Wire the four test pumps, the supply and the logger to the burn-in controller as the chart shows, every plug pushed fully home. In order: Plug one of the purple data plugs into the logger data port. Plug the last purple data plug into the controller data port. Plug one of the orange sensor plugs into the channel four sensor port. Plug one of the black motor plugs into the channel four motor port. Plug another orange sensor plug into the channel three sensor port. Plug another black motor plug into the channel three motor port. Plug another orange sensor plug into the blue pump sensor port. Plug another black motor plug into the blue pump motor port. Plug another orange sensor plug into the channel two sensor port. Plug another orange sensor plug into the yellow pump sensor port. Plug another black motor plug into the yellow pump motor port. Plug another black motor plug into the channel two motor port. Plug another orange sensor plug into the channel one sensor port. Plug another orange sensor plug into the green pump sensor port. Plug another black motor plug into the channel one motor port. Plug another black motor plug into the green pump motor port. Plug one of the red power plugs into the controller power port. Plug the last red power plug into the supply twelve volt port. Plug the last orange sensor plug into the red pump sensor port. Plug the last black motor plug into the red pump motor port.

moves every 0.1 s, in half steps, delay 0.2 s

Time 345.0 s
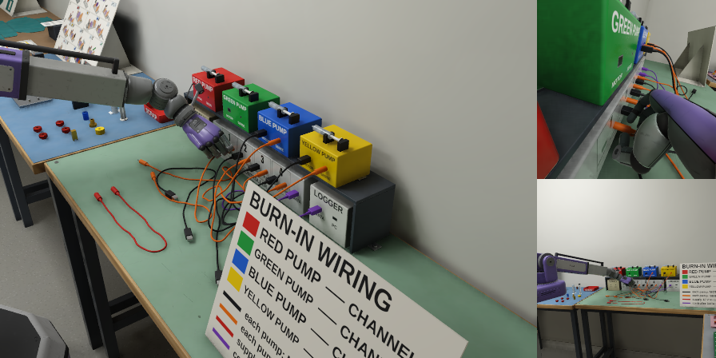C531 R465672569547586520556488418005t517531604i518566605m506536586r492532578l482531569e401627571

R449468472499470506500t500499500
R455480479500464509500
R462492482499462511500
R465498486498460508500
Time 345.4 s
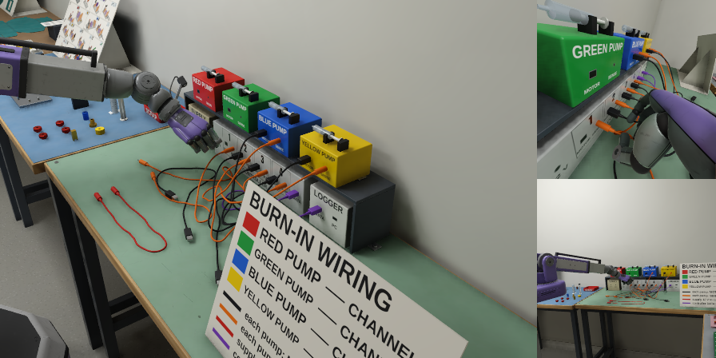C531 R456666564540588526568490427006t517530604i518566605m506536587r491531578l482532570e392620562

R464502483498460508500
R461504484497462507500
R457506482497462505500
R454508481497460505500
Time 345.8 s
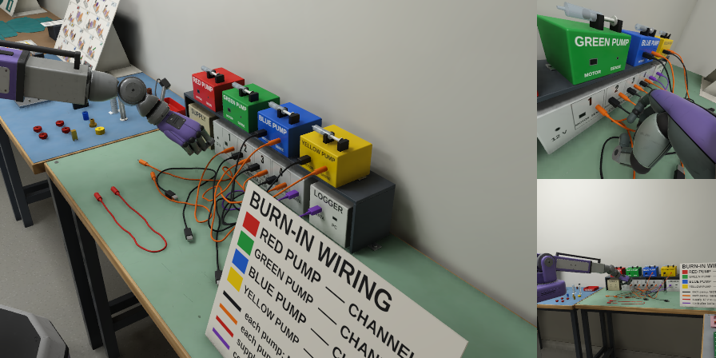C531 R448666561527590534585494448006t517530604i518566605m506536587r491531578l482532570e386617551

R453508478499460506500
R451508477499460506500
R451508477498460504500
R449508476498458504500
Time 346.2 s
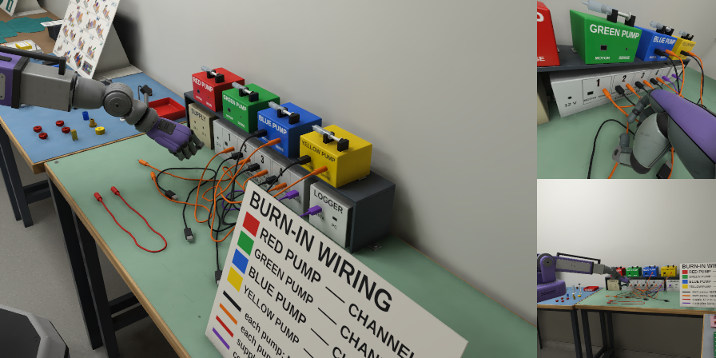C531 R439668558514591538596497472006t517530604i518566605m506536587r491531578l482532570e381617540

R452506475500460504500
R453506474501460503500
R455508474502460501500
R458510476502460501500
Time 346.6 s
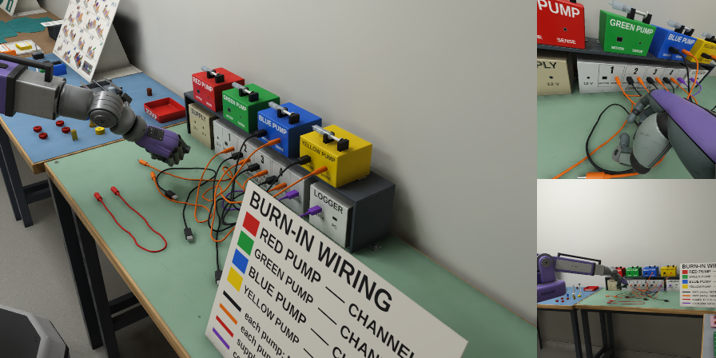C531 R429669553501592540600500499006t517530604i518566605m506536587r491531578l482532570e377617530

R465516480502468501500
R474524484502478501500
R485524491500486500500
hold
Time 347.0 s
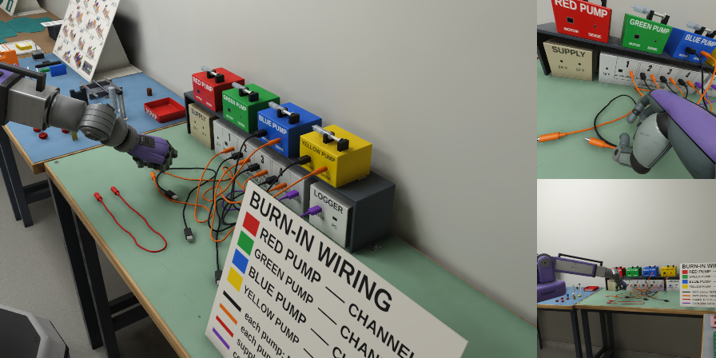C531 R421672549491591540597499523006t517530604i518566605m506536587r491531578l482532570e375619520

R498502499
hold
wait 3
R500500500
hold
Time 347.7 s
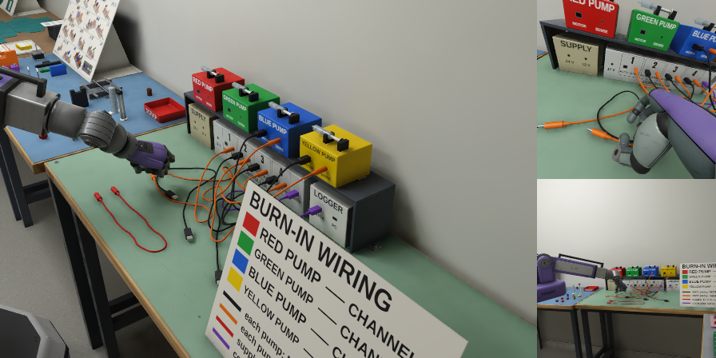C531 R419675548490591539596499527006t517530604i518566605m506536587r491531578l482532570e375622518

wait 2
R491508520500498500500
R482520543502494501500
R472536564502490501500t500501500
R470544570500490500500
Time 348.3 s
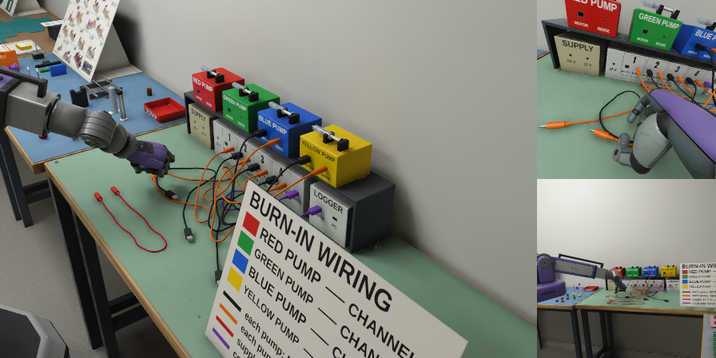C531 R418676551489591539596500528006t517530604i518566605m506536587r491531578l482532570e375623519

R476546551500492500500
R489544524
R500530496
R505514480
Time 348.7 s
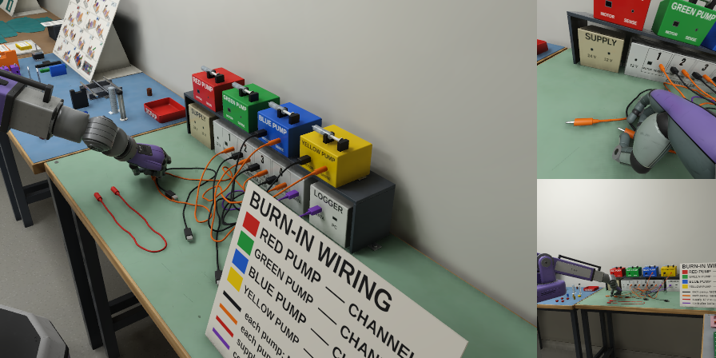C531 R414685562486591539594500533005t517531604i518566605m506536587r491531578l482532570e372629528

R508506473
R510508474
R507508481t499502500i500498500
Rt498504501i500497501
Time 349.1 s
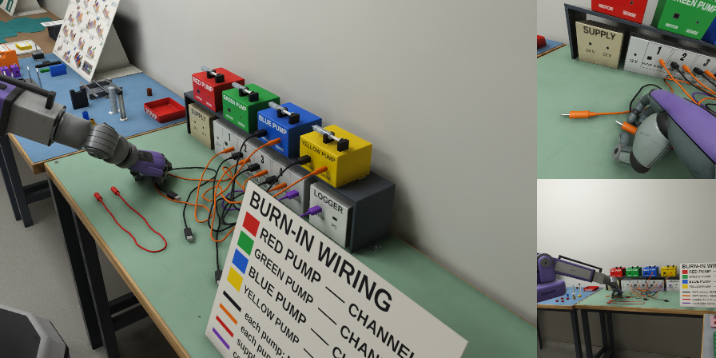C531 R415687559487591539594499534004t519531603i518564604m506536586r491531578l482532570e374633526

Rt498503501i500497501
Rt498503501i500496501
Rt498503500i500496500
Rt498503500i500496499
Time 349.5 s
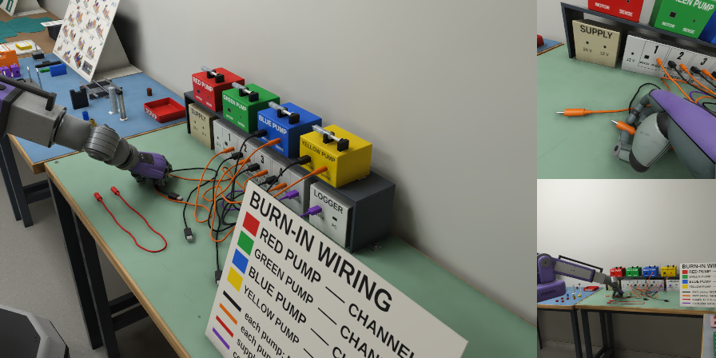C531 R415687558487591539594500534000t519534604i519562604m506536587r491531578l482532570e374633525

Ri500500501
Rt498502499i500497499m500500499r500500499
Rt498505498i501494497m500498496r500499496l501500497
Rt499508496i502491495l502499496
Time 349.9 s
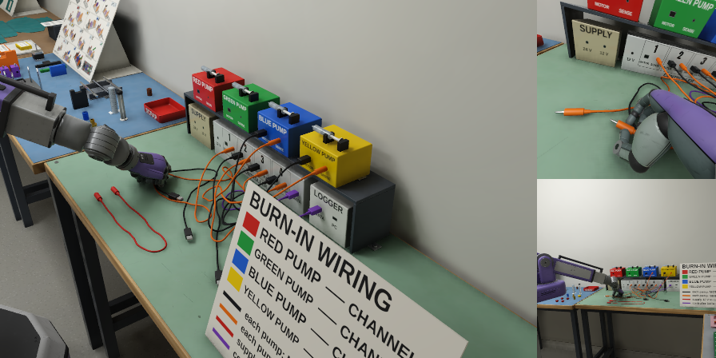C531 R415687558486591539594500534000t520535603i519559604m506536587r491531578l482532570e374633525

Rm500498496r500499496
Rt499508497m500498496r500499496l502500496
Ri501492496m500498496r500499496l501500496
Rm500499496r500499496l501499496
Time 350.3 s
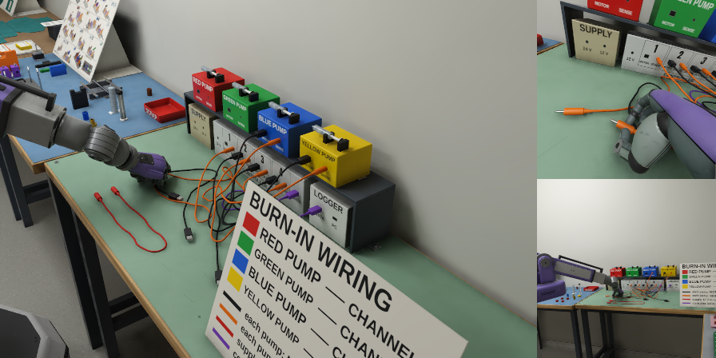C531 R415688558486591539594500534000t520537603i520558603m506534581r492530574l483531565e374633525

Ri501491496m500499496r500499496l501499496
Rm500499496r500499496l501500496
Rt499508496m500499496r500499496
R501502498i502491495m501499496r500499496
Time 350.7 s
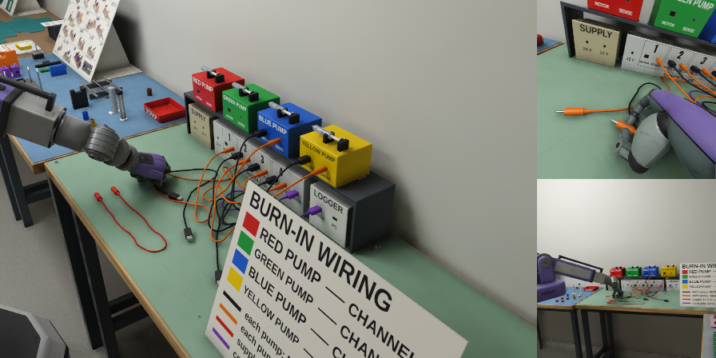C531 R415688558486591539594500534000t520537603i519558603m506532577r492529570l484530560e374633525

R502482496m500500496r500500496l500501499
R505456494500502500500
R512422488500506500500t500507496i501492496m500501498r500500497
R517406482500512500500t500504498i500495498m500501498r500500497
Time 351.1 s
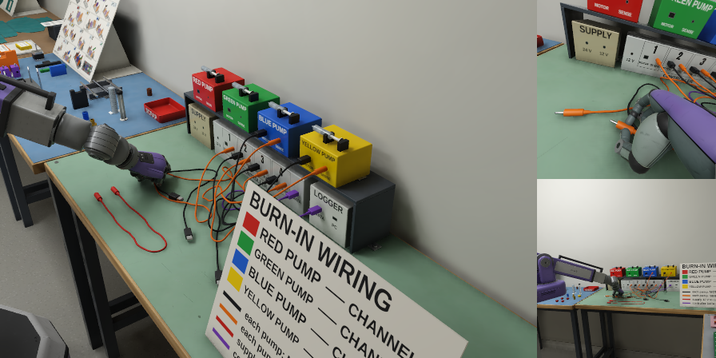C531 R415686557486591539594500534000t519537604i520557603m507532572r492528566l484531557e374632525

R528414482502522501500i500496498m500500499
R535438487502532501500i500495497r500501498
R539462496502538501500t500506496i501493496
R539476501500540500500
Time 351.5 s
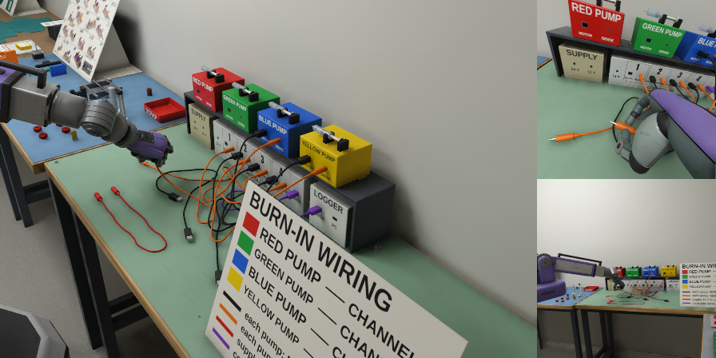C531 R420669554490591540597500523000t518537604i519558604m507532570r492528565l483531557e374619524

R541482501503540499500t500508495i502492495
R545476499503540499500t500507496i501493496
R550466497503540497500i501492496
R552458493503540497500t501508495i502491495
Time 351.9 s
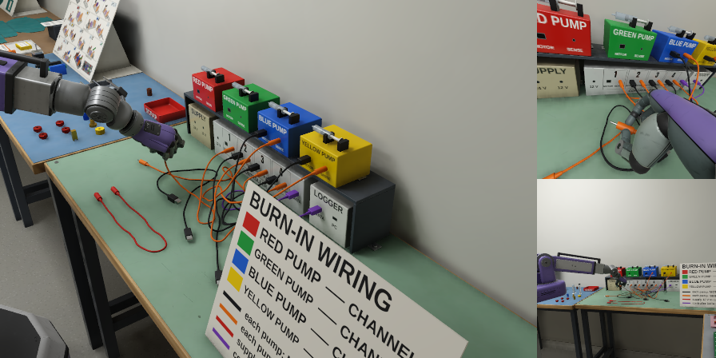C531 R430664555502590543600501493000t518537604i519557604m507532570r492529564l483531557e376613530

R548454491503540497500t501509495
R544452490505540498500
R540454490508540497500t501509494
R536456490511540496500
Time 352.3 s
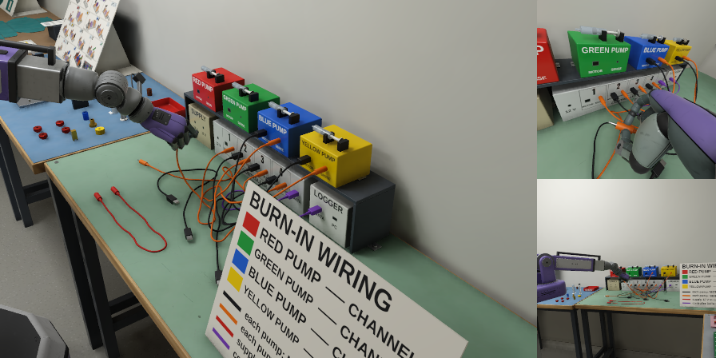C531 R439656553513590542595500470000t518537605i522557604m507532570r492529564l483531557e380609534

R529458489513538495500
R527460488514538493500
R525462489515538492500
R526462492516538490500
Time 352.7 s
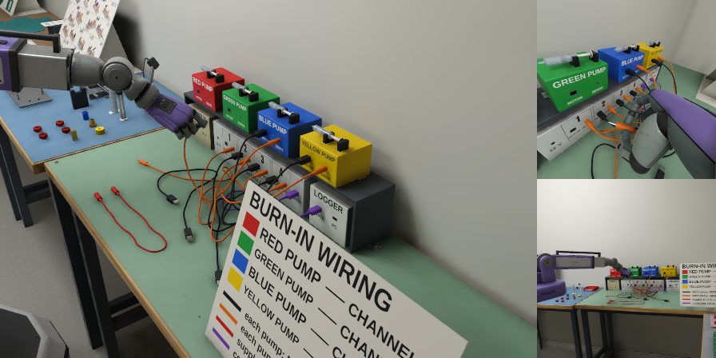C531 R447648551527586544584501446000t518537605i522556603m507532570r492529564l483531557e383603538

R529464494515536492500
R534470498511536494500t502508495i498493496
R546488510503530503500t502505496i498496497
R558504522493522515500i499497498
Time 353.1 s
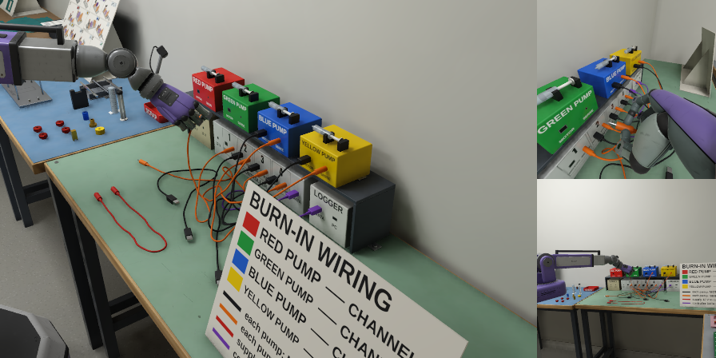C531 R453641550542579543568504427000t518537605i522557603m507532570r492529564l483531557e385599542

R554522525485510524500m500500501l500500502
R540530523481500527500t500504497m500501502r499500499
R522526515483496523500
R512518508488496516500
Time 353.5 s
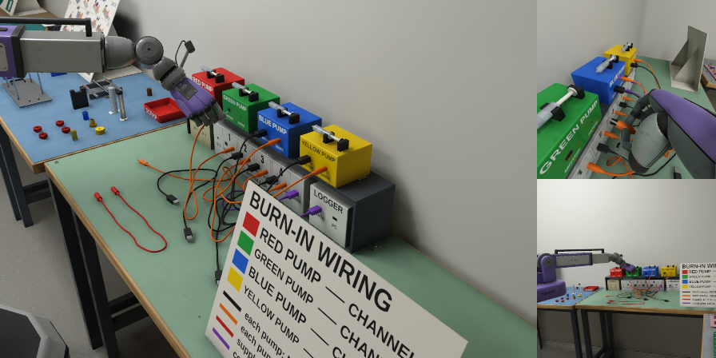C531 R463643554539586533558506418000t519537604i519558604m507532571r492529564l483531557e399597551

hold
R500502500
R498498499
hold
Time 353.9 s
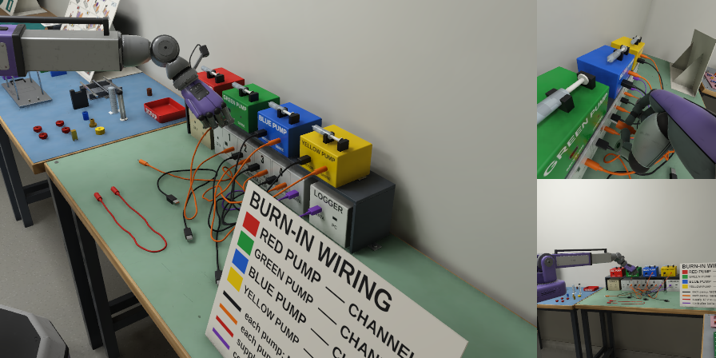C531 R465647556530591528559505419000t519537604i520558604m507533572r492529565l483531557e407598556

hold
R508498506497498505500i501494497
R516496512494496508500m500500499
R519496516494496508500l501500500
R516496512t500505497m500499498r500500498
R512498508499498502500
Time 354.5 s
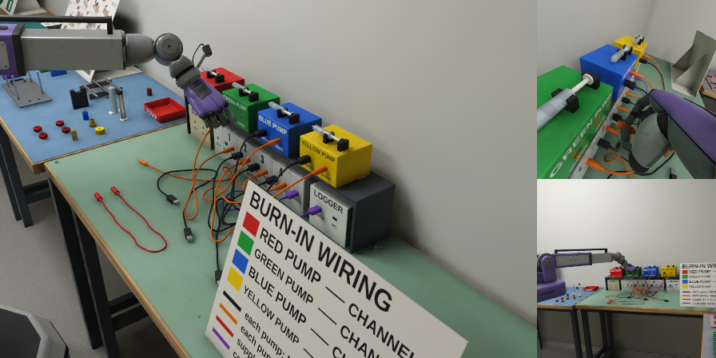C531 R467647557526593526560506420000t519537604i520558604m507533572r492529565l483531557e410598558

R507498503
hold
R500496500
Rt500506497i500493496
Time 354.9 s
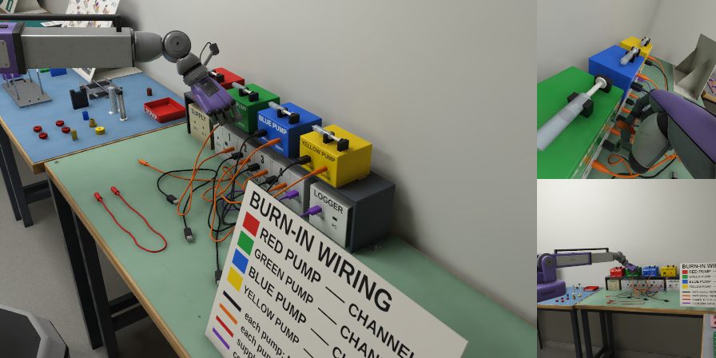C531 R470647559524594525561506421000t519537604i520558604m507532570r492529564l483531557e414597560

R500498500t500507496
Rt501508495i502491495
Rt500505497i501495497l501500500
Rt501506497i501494497
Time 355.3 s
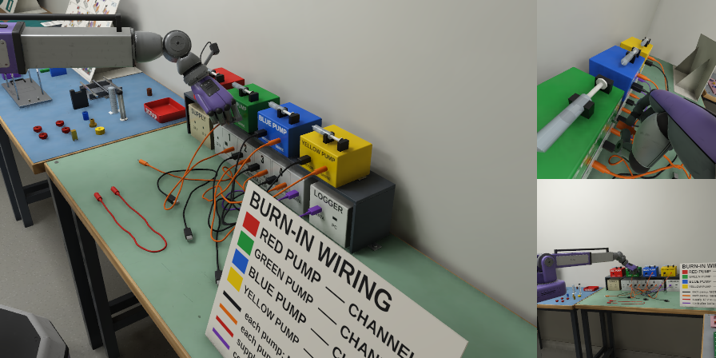C531 R470646559524594525561506421000t518537604i519558604m507532570r492529564l483531557e414597560

Rt500507496i500492495
Rt501508496
R502498501t501512493i502488493m500500501l501500501
R504498502i503488492
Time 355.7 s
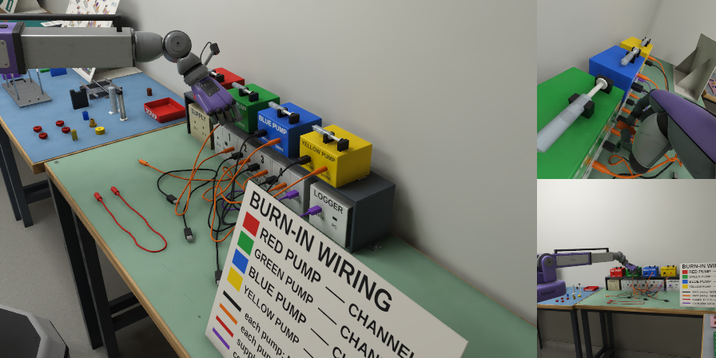C531 R470646559524594525561506421000t518537604i519557604m507532570r492529564l483531556e414597560

R505498504t502515490i503486490
R506498505t503518488i503485488
R506498505501500498500t504520486i504483488m500500499
R506498505t504522484i504482486
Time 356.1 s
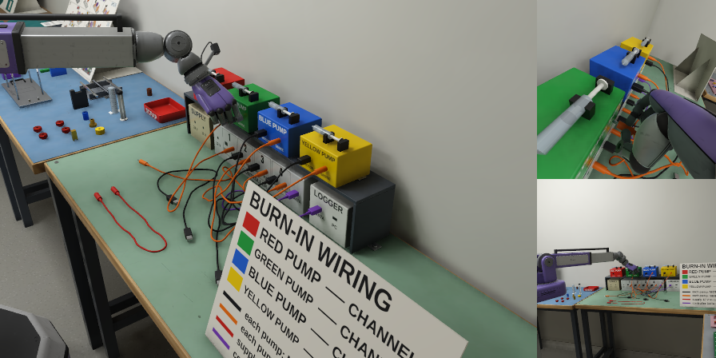C531 R470646559524594525561506421000t517537604i519556602m507532571r492529564l483531556e415597560

R506500505502502501500t504524481i505480484
R506500505504504502500
R508500506504506502500
R510500507504506502500
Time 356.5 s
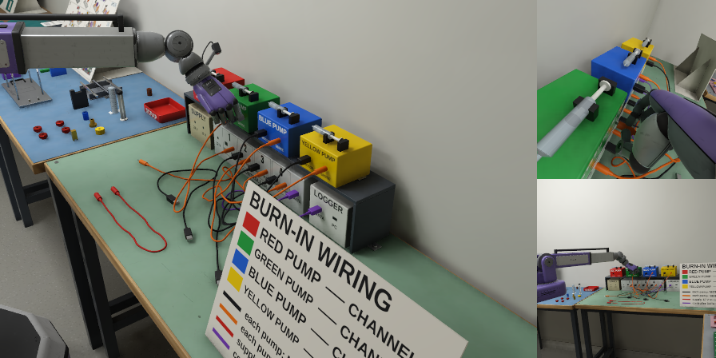C531 R471646560525593526560506420000t517537604i519556602m507532570r492529564l483531556e415597561

R512500508505506503500
R512502508505506504500
R511502510505506504500
R513502510503506503500
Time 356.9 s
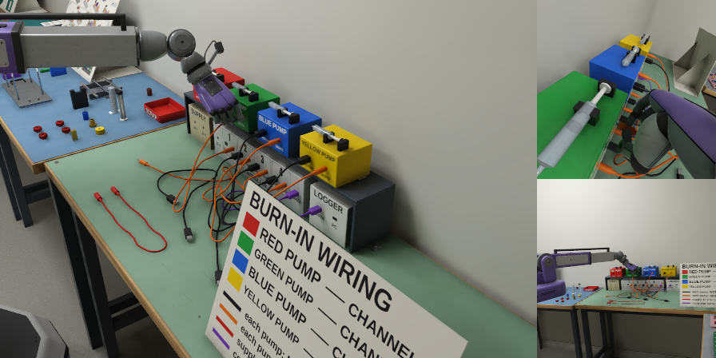C531 R472646560525593528557509418000t516538604i519556603m507532570r492529564l483531556e417597561

R515502511
R514504509
hold
hold
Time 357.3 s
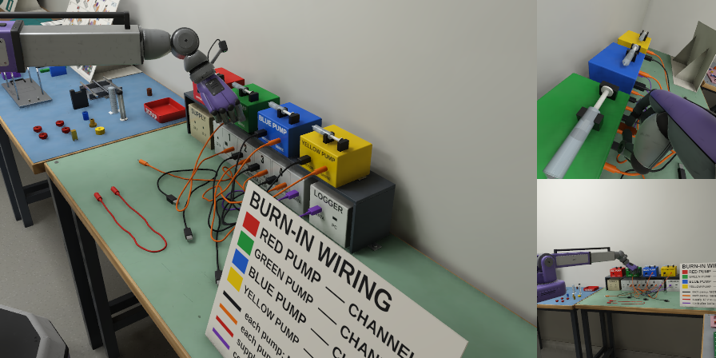C531 R473646561524593529553512416000t515538604i519556603m507532570r492529564l483531556e419596562

hold
R504500502496494498500
R496498498493492497500t505518488i504484488
R495498497493492497500t501507496i501494496r500500499l500500501
Rt499500500i500501500r500500501l500499500
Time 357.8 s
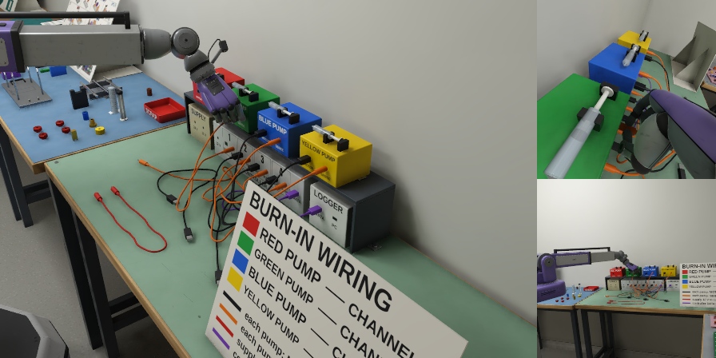C531 R473646561525593528555511417000t515538604i519556603m507532570r492529564l483531556e418596562

R498500499t499499500r499500500l501500500
Rr500500499l501500500
Rt500499499i499500500r500500499
Rt499497500i499502501
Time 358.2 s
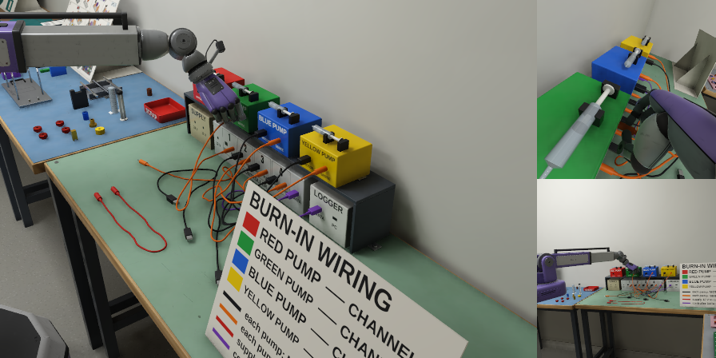C531 R472646561525593526557508418000t515536605i519558603m507532570r492529564l483531556e417596562

Rt500492499i499507501m500500504r500500503l500500503
Rt501492500i499508502m500501506r500499505l500500508
Rt502497500i499505501m500503512r499501509l500500506
Rt502501500i500501500m500503508l500501509
Ri500499500m500501504
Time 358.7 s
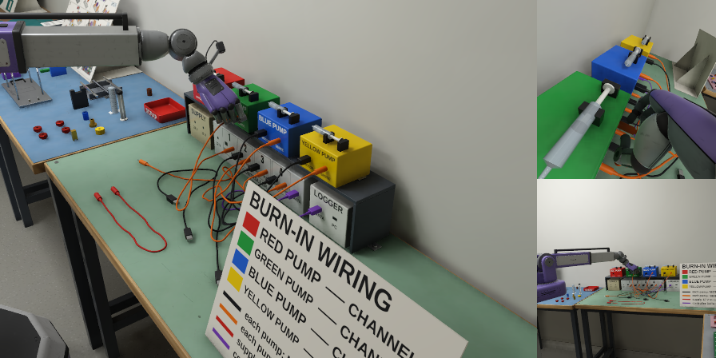C531 R472646561525593526557508418005t516529604i518566605m507533575r492528569l483531561e417597562

Rm500501503r500501503l500501504
Rr500501502l500501502
Rm499501503r500501502l500501502
Rm499501503l500501502
Rm500501503l500501502
Rm500501503l500500502
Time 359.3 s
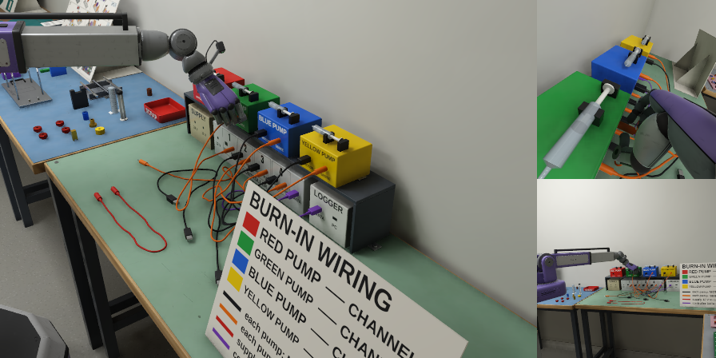C531 R472646561525593526557508418005t517531604i518565605m506535584r491531578l482532569e417597562

R497496497
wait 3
R485482489500502500500t500499500i500501500
R468468479500506500500t500498500
R448466469501516498500i500501500
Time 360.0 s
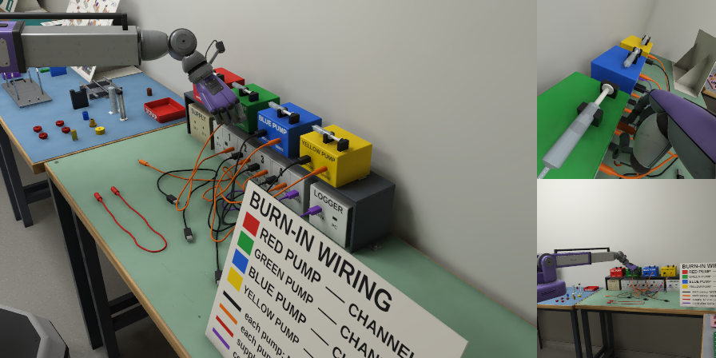C531 R472646561525593526557508418005t517531604i518565605m506536587r491531578l482532570e416596561

R437482469499526497500
R437498473499534497500t500499500
R444514478498540499500i499501500
R450522484498540499500i500501500
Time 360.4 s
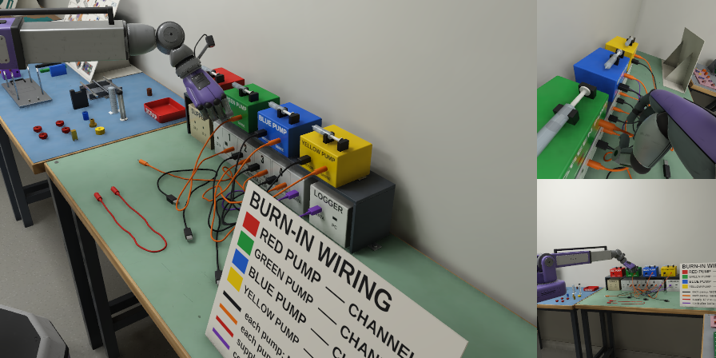C531 R464641556528593524549507413007t517529604i518566605m506536587r491531578l482532570e409593560

R452526484498540499500i500501500
R452526484500540500500
R451526482500540500500t500499500
R448528480498540499500
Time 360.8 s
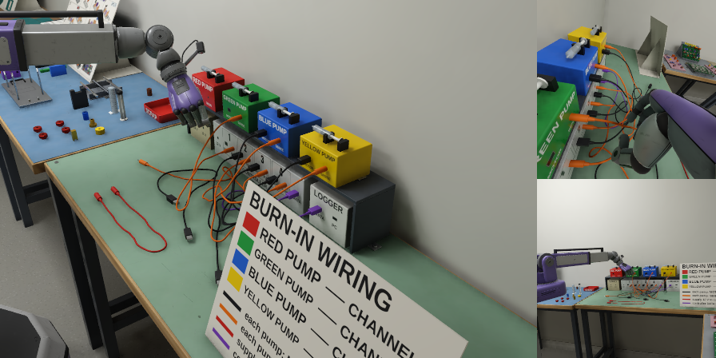C531 R454645552535593515524506403008t517528604i518567605m506536587r491531578l482532570e402596563

R447528477497540501500
R447528476499540502500
R450530475500540500500
R454532476498540499500
